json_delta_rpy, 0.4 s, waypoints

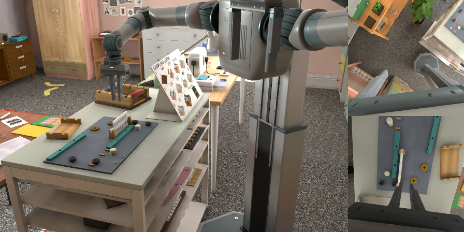R 475 -433 155, 0 -1 -100, 68 -73 1, 24. L 384 419 495, 0 0 -100, 0 -100 0, 128. Base. Camera 923 1087 698, -41 -83 -38, -89 45 -2

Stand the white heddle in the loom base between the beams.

{"right": {"position": {"x": 10.9, "y": 56.1, "z": -31.2}, "rotation": {"roll": 0.2, "pitch": -0.2, "yaw": 1.8}}, "left": {"position": {"x": 0.0, "y": 0.3, "z": -0.1}}, "base": {"forward": 0.0, "left": 0.2, "turn_left": 0.0}}
